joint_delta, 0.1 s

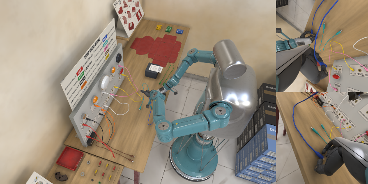R joints 58 40 -91 107 22 -52 60, 440 -106 -2, 0 0 -100, 89 45 0, 12, tips 17 28 106, 17 66 108, 7 44 74. L joints 83 34 -97 108 38 -34 -75, 554 14 199, 93 -33 -18, 36 61 71, 1, tips 18 -34 106, 19 -56 108, 6 -46 62. Torso joints 354. Base. Camera 283 930 1329, 20 -61 -77, -95 -32 0

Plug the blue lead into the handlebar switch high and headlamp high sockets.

R494497500492494506501499t500500500i500500500m499500499 L500500500499500501500499t501492496i502510493m500500500 B500500500
